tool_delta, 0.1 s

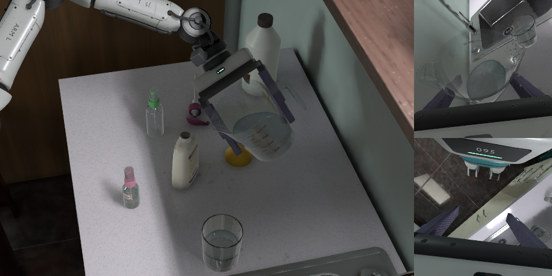R -344 830 541, 0 100 0, 59 0 80, 128. L 137 991 957, 55 59 -59, -81 55 -21, 115. Camera 2063, 2 72 69, 100 -2 0

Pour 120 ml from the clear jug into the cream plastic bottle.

R500499500500500500500 L501486498504493485490
